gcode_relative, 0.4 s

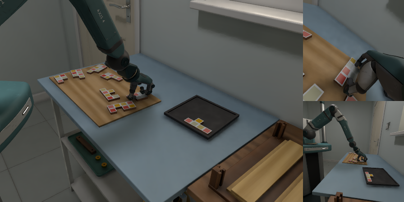R 430 436 10, -7 10 -99, 78 62 1, 27, tips 17 18 107, 16 76 107, 6 44 66. Base. Camera 505 -426 518, -3 86 -52, 100 5 2

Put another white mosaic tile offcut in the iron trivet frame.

G91 G1 X6.3 Y2.2 Z0.1 A-11.2 B-9.2 C20.7 S12.1
M100 (middle) 0.0 1.1 -3.1
